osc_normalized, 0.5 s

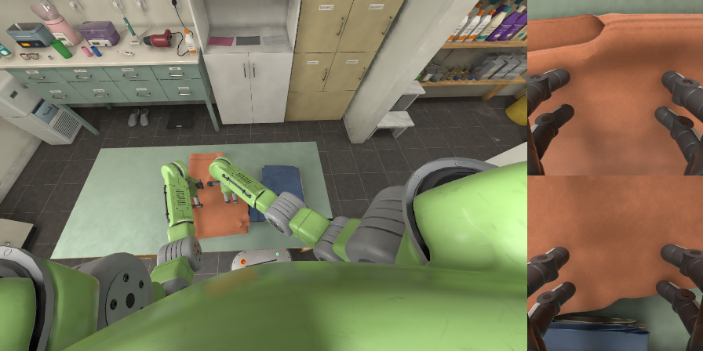R 446 77 36, 0 0 -100, 100 -8 0, 78, tips 18 -47 146, 18 47 146, -18 47 146, -18 -47 147. L 461 249 37, 0 0 -100, 100 -8 0, 78, tips 18 47 147, 18 -47 147, -18 -47 147, -18 47 147. Base. Head -12 63. Camera 95 -11 867, 44 -9 -89, -20 -98 0

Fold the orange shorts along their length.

[0.001, 0.001, -0.115, 0.000, 0.000, 0.000, -0.24, 0.000, 0.000, 0.000, 0.000, 0.000, 0.000, 0.000, 0.000, 0.000, 0.000, 0.000, 0.000, 0.001, 0.002, -0.111, 0.000, 0.000, 0.000, -0.25, 0.000, 0.000, 0.000, 0.000, 0.000, 0.000, 0.000, 0.000, 0.000, 0.000, 0.000, 0.000, 0.000, 0.000, 0.000, 0.000, 0.000]
